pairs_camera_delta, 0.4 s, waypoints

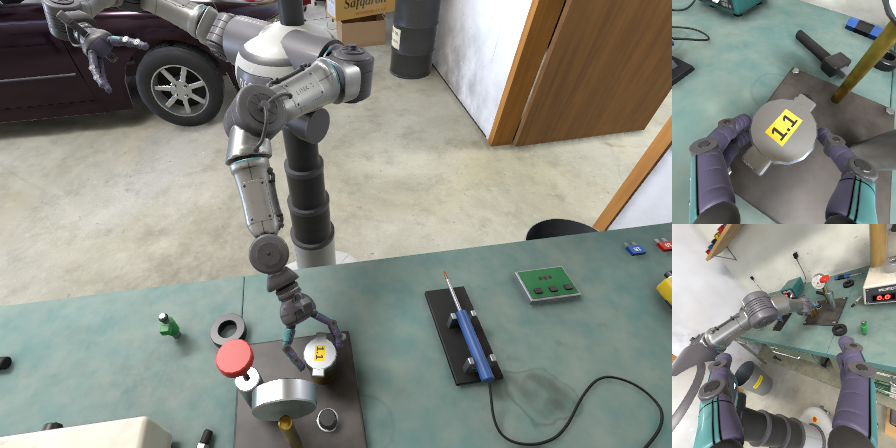R -372 -278 631, 76 62 -22, -64 76 -9, 83, tips 0 -50 96, 8 49 97, -8 49 97. L -27 200 560, 44 90 -2, -84 41 -34, 53, tips 0 33 96, 8 -32 97, -8 -32 96. Camera 625, -4 -68 -73

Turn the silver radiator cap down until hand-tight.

R: position x=+0 y=+0 z=+0 | L: position x=+0 y=+0 z=+0 rotation rx=+0.1 ry=+0.0 rz=+0.1 grip=-22 thumb thumb_x=+0 thumb_y=-25 thumb_z=-5 index index_x=+0 index_y=+23 index_z=-4 middle middle_x=+0 middle_y=+22 middle_z=-3
